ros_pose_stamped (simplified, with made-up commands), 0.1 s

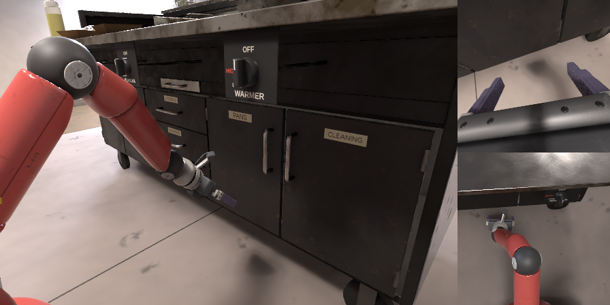R 103 -611 422, -8 -71 -69, -99 12 0, 109. Camera -478 -108 863, 68 -64 -36, -69 -72 -4
pose: {position: {x: 0.1028, y: -0.6107, z: 0.4223}, orientation: {x: 0.611, y: -0.688, z: 0.260, w: 0.292}}
gripper: {position: 0.1093}

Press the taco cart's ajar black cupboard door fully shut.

finished: true
